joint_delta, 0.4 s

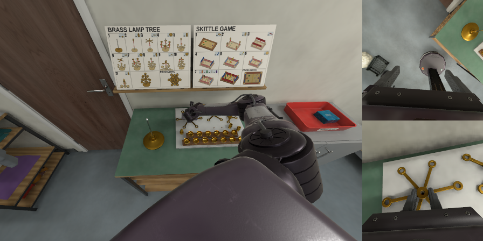R joints 47 58 -81 71 -26 -39 128, 566 -494 36, 45 -42 -79, -69 -73 0, 27. L joints 162 38 -136 111 -81 50 144, 416 231 503, 0 0 -100, 0 -100 0, 110. Torso joints 845. Base. Head -39 50. Camera 116 -49 752, 50 -40 -77, -62 -78 0

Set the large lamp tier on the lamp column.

R504514510522484492504473 L501501500501500500500500 B500500500
